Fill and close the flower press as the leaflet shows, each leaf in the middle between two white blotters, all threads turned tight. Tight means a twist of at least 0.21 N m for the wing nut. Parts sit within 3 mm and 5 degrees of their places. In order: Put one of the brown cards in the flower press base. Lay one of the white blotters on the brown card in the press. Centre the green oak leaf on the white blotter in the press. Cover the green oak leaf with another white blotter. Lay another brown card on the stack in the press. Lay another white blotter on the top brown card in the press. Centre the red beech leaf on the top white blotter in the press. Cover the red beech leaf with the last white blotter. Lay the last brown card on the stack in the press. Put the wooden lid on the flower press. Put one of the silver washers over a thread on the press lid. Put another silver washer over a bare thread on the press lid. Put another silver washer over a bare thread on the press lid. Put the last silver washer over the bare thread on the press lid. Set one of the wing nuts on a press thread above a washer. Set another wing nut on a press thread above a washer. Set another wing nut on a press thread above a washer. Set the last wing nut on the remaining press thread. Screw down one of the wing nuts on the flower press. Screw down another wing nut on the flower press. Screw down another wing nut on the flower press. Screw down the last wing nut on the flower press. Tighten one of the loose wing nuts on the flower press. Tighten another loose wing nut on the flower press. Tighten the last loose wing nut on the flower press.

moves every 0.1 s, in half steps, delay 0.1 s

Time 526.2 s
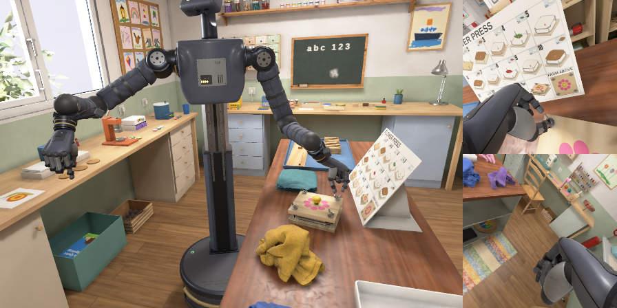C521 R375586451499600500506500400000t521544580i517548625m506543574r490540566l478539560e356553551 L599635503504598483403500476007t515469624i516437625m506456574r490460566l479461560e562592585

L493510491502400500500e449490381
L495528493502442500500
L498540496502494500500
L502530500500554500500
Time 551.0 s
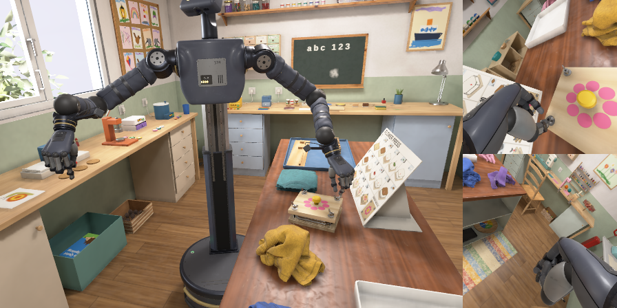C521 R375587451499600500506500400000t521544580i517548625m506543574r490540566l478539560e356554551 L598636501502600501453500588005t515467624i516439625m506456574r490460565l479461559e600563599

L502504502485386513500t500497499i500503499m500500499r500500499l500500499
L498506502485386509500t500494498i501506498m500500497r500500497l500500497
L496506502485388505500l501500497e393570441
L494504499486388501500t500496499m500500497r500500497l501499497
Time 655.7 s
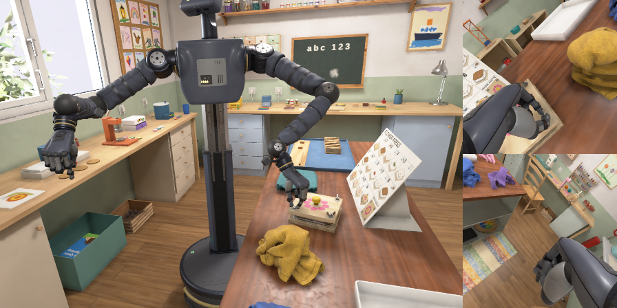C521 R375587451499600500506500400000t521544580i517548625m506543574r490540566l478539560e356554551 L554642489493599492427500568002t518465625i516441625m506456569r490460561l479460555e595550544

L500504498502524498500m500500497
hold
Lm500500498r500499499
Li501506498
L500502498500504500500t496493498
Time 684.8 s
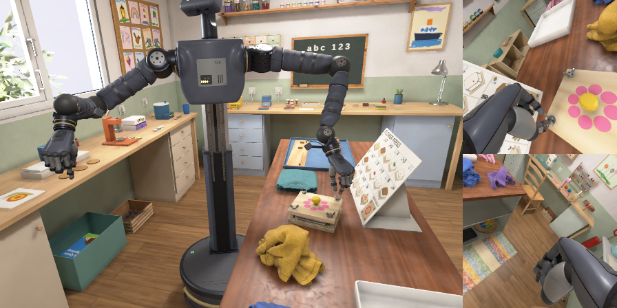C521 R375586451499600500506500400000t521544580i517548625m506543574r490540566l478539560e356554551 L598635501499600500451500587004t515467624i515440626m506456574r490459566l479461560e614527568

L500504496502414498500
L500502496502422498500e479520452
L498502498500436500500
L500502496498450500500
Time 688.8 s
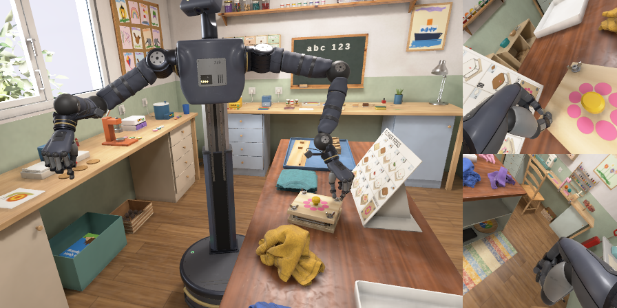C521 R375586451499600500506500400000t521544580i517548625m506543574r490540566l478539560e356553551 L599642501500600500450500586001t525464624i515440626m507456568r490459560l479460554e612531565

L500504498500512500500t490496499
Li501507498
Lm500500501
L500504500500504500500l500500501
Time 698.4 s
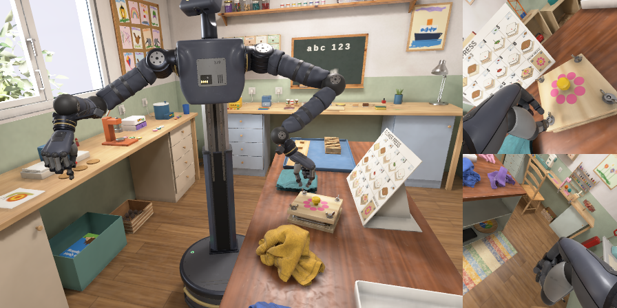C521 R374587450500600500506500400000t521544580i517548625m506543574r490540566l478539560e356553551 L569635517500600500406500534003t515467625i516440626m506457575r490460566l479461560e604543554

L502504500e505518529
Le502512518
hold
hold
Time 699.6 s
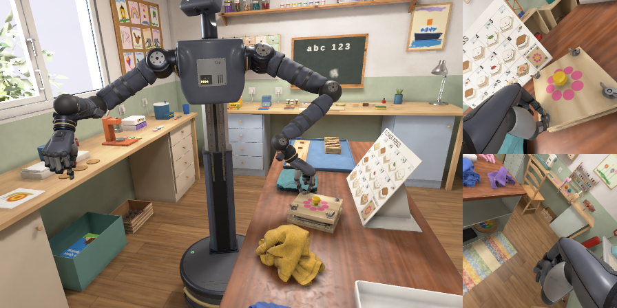C521 R375587451499600500506500400000t521544580i517548625m506543574r490540566l478539560e356554551 L569642517500600500407500535003t515466625i516440626m506457575r490460566l479461560e603550559

L502502500500540502500
L502502500500542502500
L502504500500540500500i500503499
L500504500500540500500t499498499e515476512
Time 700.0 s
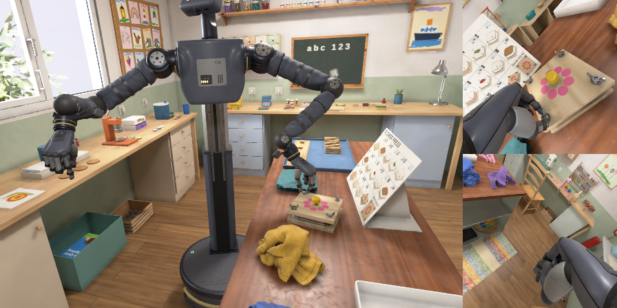C521 R375587451499600500506500400000t521544580i517548625m506543574r490540566l478539560e356554551 L569642517500600500419500559003t516466625i515440626m506457574r490460566l479461560e606547563

L500502500500542500500
L502502498500538500500t499497499i501504499
L502502498500524500500t499497499
L502502500
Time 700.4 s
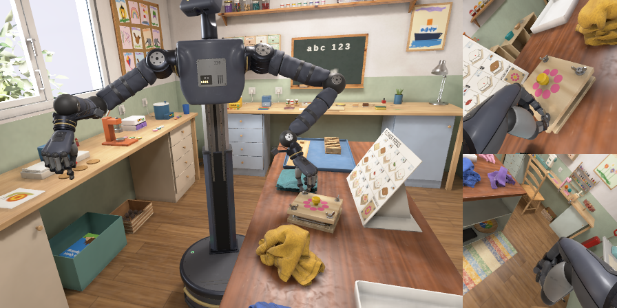C521 R375587451500600500506500400000t521544580i517548625m506543574r490540566l478539560e356554551 L569642517500600500440500580003t516466625i516440626m506457575r490460566l479461560e609543566

hold
Lt498497499i500504499
L500502500500504500500t498496499
L500502500500520500500
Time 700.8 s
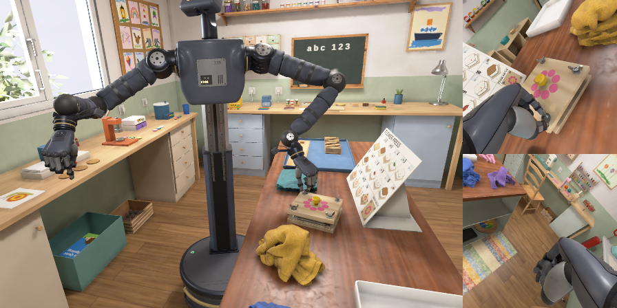C521 R375587451499600500506500400000t521544580i517548625m506543574r490540566l478539560e356554551 L569642517500600500443500582002t516466625i516441626m506457574r490460566l479461560e609542566

L502504500500536502500
L502504498500544502500i501505498
L502502498500544500500
L502502500500528500500
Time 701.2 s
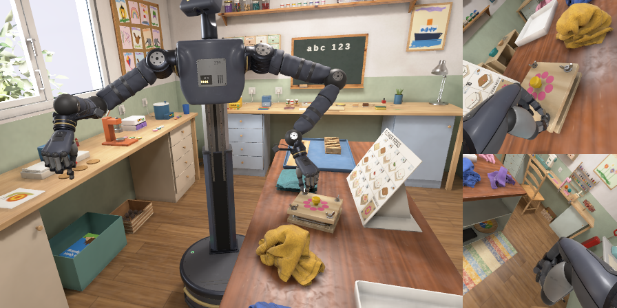C521 R375586451499600500506500400000t521544580i517548625m506543574r490540566l478539560e356554551 L569642517500600500467500594002t515466625i516441625m506457575r490460566l479461560e612538570

hold
L502504500500502500500t499495499
hold
L502502500500504500500
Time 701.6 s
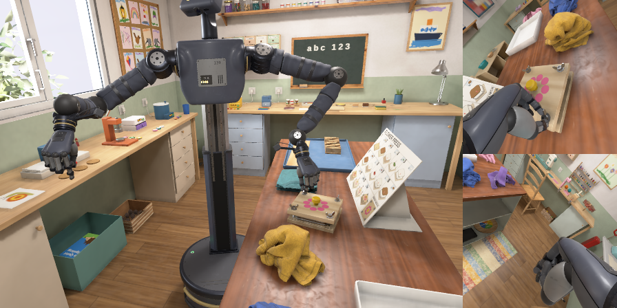C521 R375587451499600500506500400000t521544580i517548625m506543574r490540566l478539560e356554551 L569642517500600500475500597002t515466625i516442625m506457575r490460566l479461560e612537571

L502502498500520500500t499495498i500504499
L500504498500536500500e507480509
L500504498500544500500
L500502498500544502500
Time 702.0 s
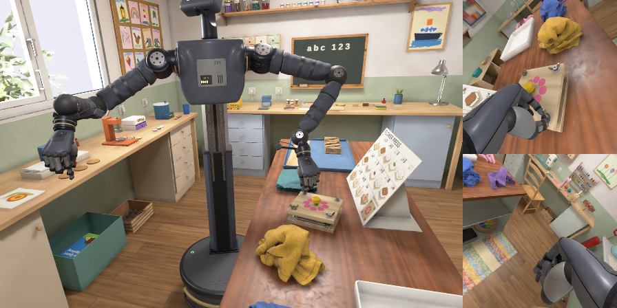C521 R375586451500600500506500400000t521544580i517548625m506543574r490540566l478539560e356554551 L569642517501600500488500599001t515465624i516442625m506457575r490460566l479461560e613536571

L502502500500528502500i500504500
Lt499494499
L502504498500502500500
hold
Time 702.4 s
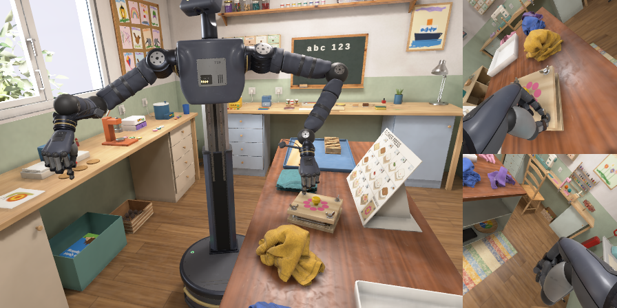C521 R375587451499600500506500400000t521544580i517548625m506543574r490540566l478539560e356554551 L569642517500600500509500600001t515465624i516442626m506457575r490460566l479461560e614533573

hold
Li500503498
hold
L500504498500508500500t500494498
L500504498500526500500
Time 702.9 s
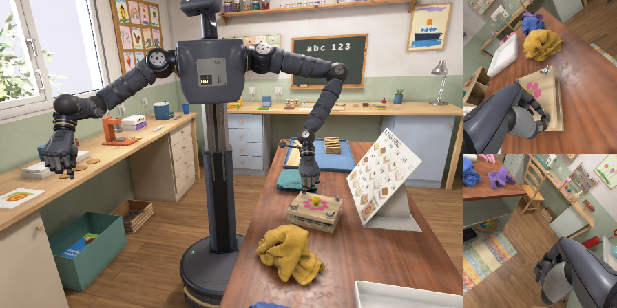C521 R375587451499600500506500400000t521544580i517548625m506543574r490540566l478539560e356554551 L569642517500600500510500600001t515465625i516442625m506457575r490460566l479461560e614533573

L500504498500542500500
L500504498500548500500
L500504498500538500500
L500504498500520502500
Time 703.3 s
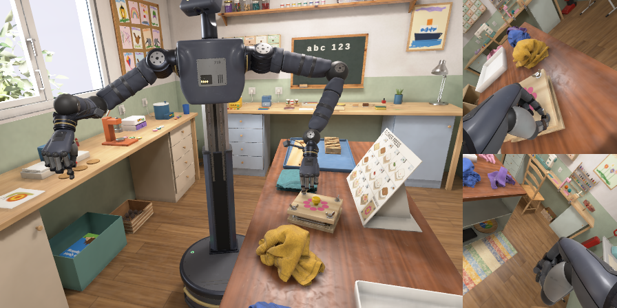C521 R375586451499600500506500400000t521544580i517548625m506543574r490540566l478539560e356554551 L569642517501600500535499594001t515465624i516442625m506457575r490460566l479461560e614532573

hold
Lt499493498
hold
L500504498500508500500
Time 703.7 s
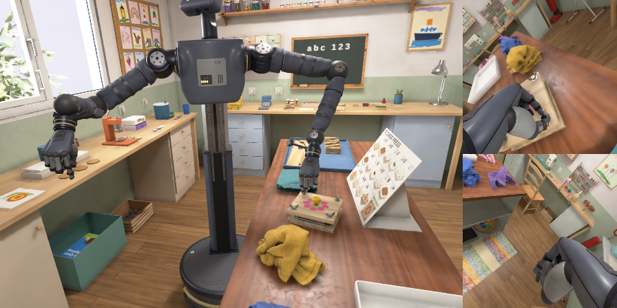C521 R375586451499600500506500400000t521544580i517548625m506543574r490540566l478539560e356554551 L569642517500600500543500590001t515465624i516442625m506457575r490460566l479461560e614531574

L500504498500528500500
L500504498500542500500i500502500
L500504498500546500500
L500504498500538500500t499493498
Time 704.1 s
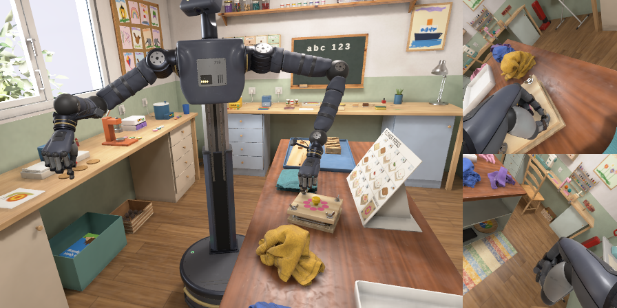C521 R375586451499600500506500400000t521544580i517548625m506543574r490540566l478539560e356554551 L569642517500600500558500581001t515465624i516442625m506457575r490460566l479461560e614531572

L500504498500522500500
hold
Lt499492498i500502499
hold
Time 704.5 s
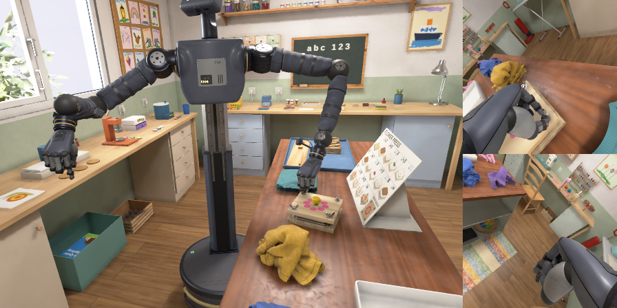C521 R375587451499600500506500400000t521544580i517548625m506543574r490540566l478539560e356554551 L569642517501600500572500570001t515465624i516442626m506457575r490460566l479461560e614530570

L500504498500508500500
L500504496500526500500e499502494
L498504496500542502500
L498504498500548500500
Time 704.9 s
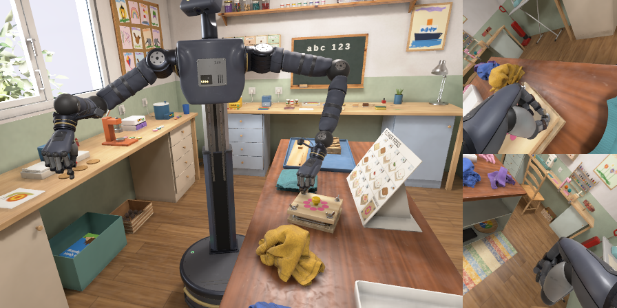C521 R375586451499600500506500400000t521544580i517548625m506543574r490540566l478539560e356554551 L569642517501600500577500564001t515465625i516442625m506457575r490460566l479461560e614530569

L498504498500540500500
hold
hold
Lt499493497
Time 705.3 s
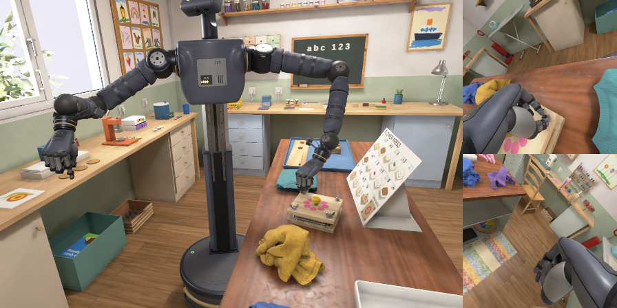C521 R375586451499600500506500400000t521544580i517548625m506543574r490540566l478539560e356554551 L569642517500600500591500542001t515465625i516442625m506457575r490460566l479461560e613531567

hold
L498504496500510500500
L498504496500528500500t499493498
L498504498500542500500
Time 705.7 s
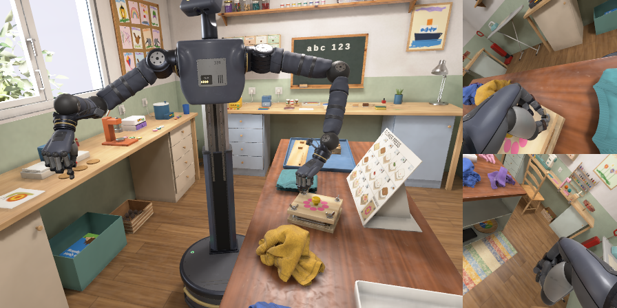C521 R375586451499600500506500400000t521544580i517548625m506543574r490540566l478539560e356554551 L569642517501600500592500539001t515465624i516442625m506457575r490460566l479461560e613531566

L498504498500548500500
L498504498500540500500
hold
L498504498502506500500
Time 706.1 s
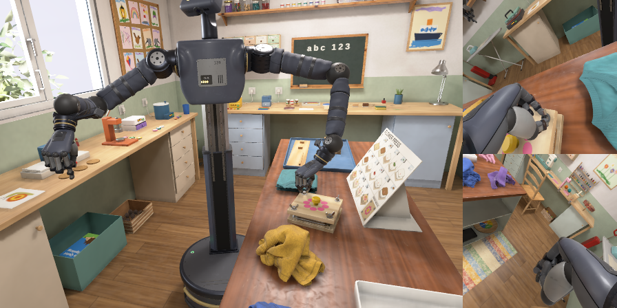C521 R375586451499600500506500400000t521544580i517548625m506543574r490540566l478539560e356554551 L569642517501600500600499510001t515465624i516442625m506457575r490460566l479461560e611533562

hold
hold
L498504498500520502500
L498504498500538502500
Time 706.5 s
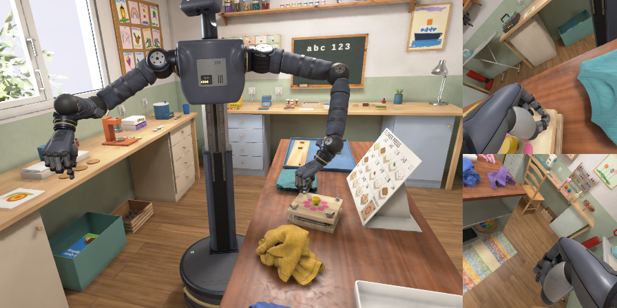C521 R375586451499600500506500400000t521544580i517548625m506543574r490540566l478539560e356554551 L569642517501600500600499507001t515465624i516442625m506457575r490460566l479461560e611533561

L498504498500546500500t498493499
L498504498500544500500
L498504498500530500500
hold
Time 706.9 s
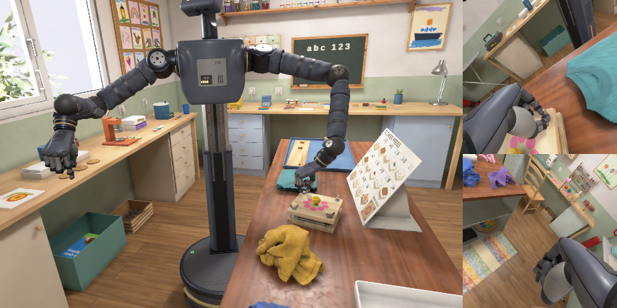C521 R375586451499600500506500400000t521544580i517548625m506543574r490540566l478539560e356554551 L569642517500600500598500478001t515465625i516442625m506457575r490460566l479461560e608535556

hold
hold
L496504498500520500500t498494498
L496504498500538500500
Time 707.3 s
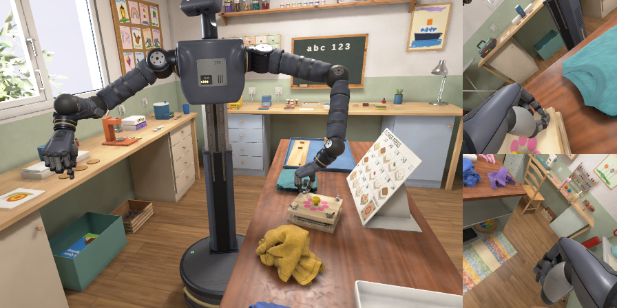C521 R375586451499600500506500400000t521544580i517548625m506543574r490540566l478539560e356554551 L569642517500600500596500473000t515464625i516441625m506457575r490460566l479461560e608535555

L496504500500548500500
L496504500500546500500e481502464
L496504500500528500500t498494497
hold
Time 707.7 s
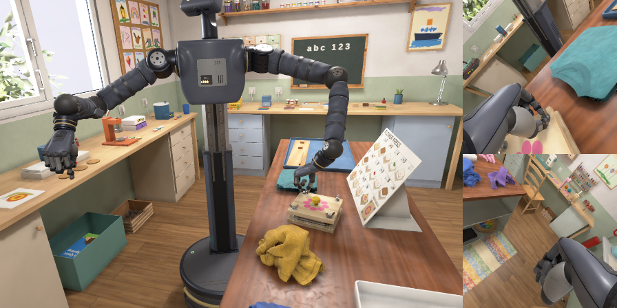C521 R375586451499600500506500400000t521544580i517548625m506543574r490540566l478539560e356554551 L569642517500600499584499445000t515464625i516442625m506457575r490460566l479461560e605535549

Li500503500
L498504498t497494498
hold
L498504498500494500500t497499499i500498499
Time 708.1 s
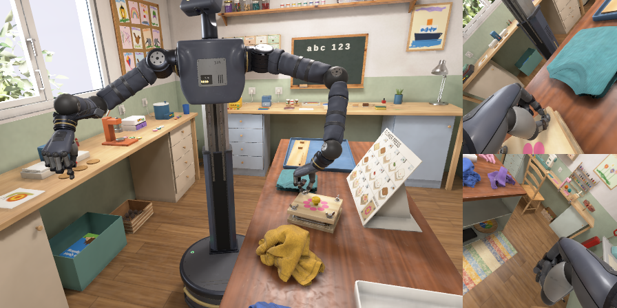C521 R375586451499600500506500400000t521544580i517548625m506543574r490540566l478539560e356554551 L569642517500600500581499442000t515465624i516442626m506457575r490460566l479461560e604535548

L496502500500458500500t498501499i500496499
L496496500500416500500t497502499i499495499
L500488500500396502500t497502499i499495500
L502484502498392502500t499502499
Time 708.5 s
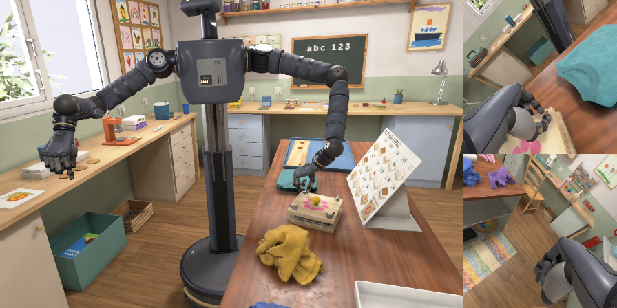C521 R375587450500600500506500400000t521544580i517548625m506543574r490540566l478539560e356554551 L568641517501600500598499479005t513467623i515438625m506457575r490460566l479461560e609533558

L502482502498392500500t501503501
L502482498500392500500t502499501i500503500
L502488498500398500500t502498500m500500499r500500499
L498496498498404502500t501501501i500500501m499500500r500499500
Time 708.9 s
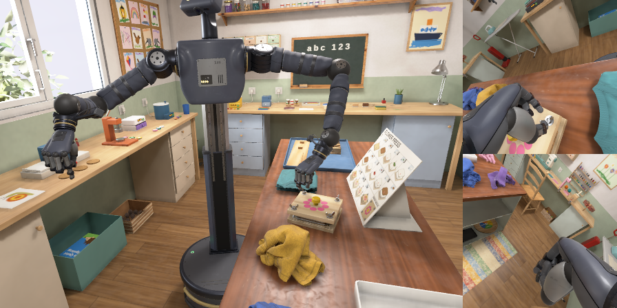C521 R375586451499600500506500400000t521544580i517548625m506543574r490540566l478539560e356554551 L569637517501600501589499546008t514469624i515437625m506457575r490460566l479461560e614528569

L498500498496402502500t501497500i500504499e504480502
L502502498498396500500t502487496i502513495m500500498r500499498l500500498e502508516
L507508507502394498500t501500500i500501500m501500500r500501500l501500500
L505506507502394498500t500497499i500503499m500500499r500500499l500500499
